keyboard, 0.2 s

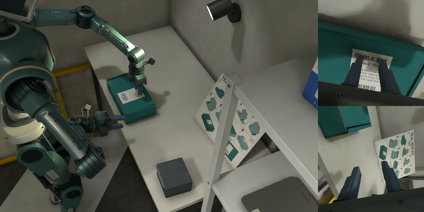R -161 1137 957, 86 33 39, 30 -94 13, 40. L -97 1166 1186, 1 100 1, 42 0 -91, 30. Base. Camera 2072, 0 73 68, 100 0 0

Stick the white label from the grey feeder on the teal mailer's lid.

L> a18 r8 s8
